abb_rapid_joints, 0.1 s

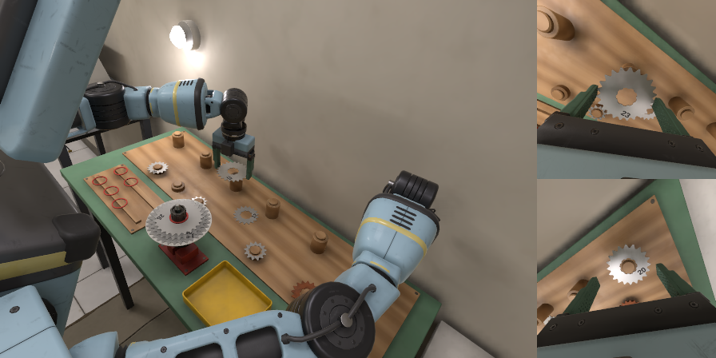R joints 108 32 -65 45 -109 99 -150, 661 -377 92, -1 1 -100, -34 -94 -1, 99. L joints 115 11 -87 55 87 -92 65, 637 90 93, 2 0 -100, 35 -94 0, 96. Torso joints 414. Base. Camera 139 -455 652, 61 49 -62, 69 -72 10
T_ROB_R: MoveAbsJ [107.7,31.9,-65.1,45.1,-108.9,99.4,-150.1], vmax, fine, tool0;
T_ROB_R: g_MoveTo 99.0;
T_ROB_L: MoveAbsJ [115.4,10.6,-86.7,55.3,87.1,-91.7,65.1], vmax, fine, tool0;
T_ROB_L: g_MoveTo 95.9;
Set_torso [414.2];
Set_base [0.0,0.0,0.0];

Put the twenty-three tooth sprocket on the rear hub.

T_ROB_R: MoveAbsJ [107.6,32.0,-65.1,45.3,-108.9,99.4,-150.0], vmax, fine, tool0;
T_ROB_L: MoveAbsJ [116.9,14.3,-84.5,68.6,88.7,-95.1,76.6], vmax, fine, tool0;
T_ROB_L: g_MoveTo 83.0;
